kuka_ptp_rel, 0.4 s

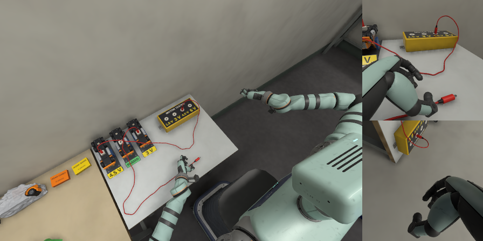R joints 22 94 -34 131 11 -44 33, 500 -359 1000, 76 -48 -43, 55 84 3, 17, tips 14 19 90, 14 60 92, 5 37 63. L joints 20 57 -48 125 25 -37 106, 394 106 834, 3 -74 -67, -100 -3 0, 17, tips 14 -19 90, 14 -60 91, 5 -36 63. Torso joints 249. Base. Camera 229 294 1744, 38 -29 -88, -58 -81 1

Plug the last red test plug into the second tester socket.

R: GRIP(17.2)
L: PTP_REL {A1 -1.14, A2 -1.27, A3 0.17, A4 -1.25, A5 -0.51, A6 1.46, A7 0.37}
L: GRIP(16.8)
